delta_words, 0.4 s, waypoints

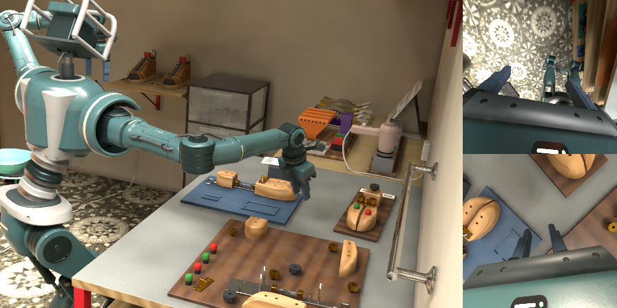R 254 617 1489, 28 92 26, 59 5 -81, 35. L -473 412 2006, 0 100 0, 70 0 -72, 110. Base. Camera 728, 2 32 95, 100 -7 0

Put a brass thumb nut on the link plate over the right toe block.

R right 67 down 17 near 142 tipnear 5 cw 25 tipleft 1
